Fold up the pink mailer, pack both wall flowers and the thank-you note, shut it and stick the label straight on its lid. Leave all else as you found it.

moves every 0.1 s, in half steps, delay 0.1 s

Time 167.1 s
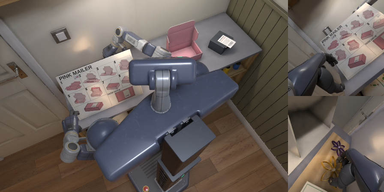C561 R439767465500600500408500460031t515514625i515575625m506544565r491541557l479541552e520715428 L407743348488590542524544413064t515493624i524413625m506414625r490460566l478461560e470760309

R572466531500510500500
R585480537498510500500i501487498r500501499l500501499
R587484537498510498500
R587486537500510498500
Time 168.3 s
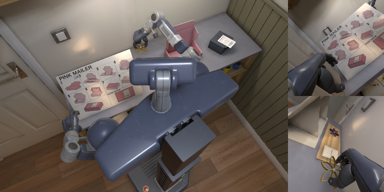C561 R490752478500600500401500489031t515513625i515574625m506545563r490542556l478542551e561724428 L407742348488590542524544413064t515493624i524413625m506414625r490460566l478461560e470761309

R561486429498532500500e561548439
R563492433498534498500e553544435
R565498437498534498500e543544429
R567504445498534500500e533546426
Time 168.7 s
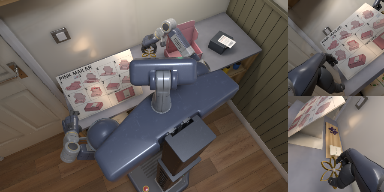C561 R502749465500600500400500509031t515513625i515574625m506545563r490542556l478542551e575735414 L407742348488590542524544413064t515493624i524413625m506414625r490460566l478461560e470760309

R567506451500536500500e525544426
R569508459500536498500
R572508467498534498500t500514498r500501500
R578508481498534500500
